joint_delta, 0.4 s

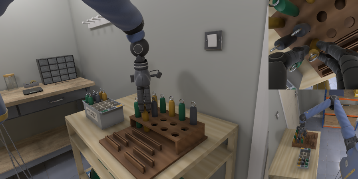R joints -24 110 12 112 -66 12 -100, 598 -616 139, 6 5 -100, -74 -67 -8, 14, tips 0 -19 176, 15 17 177, -15 19 178. Torso joints 709. Base. Camera 67 -1084 432, 68 67 -28, 68 -73 -10

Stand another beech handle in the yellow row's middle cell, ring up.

R552508503502457534498486t500514494i500489496m500487495 B500500500
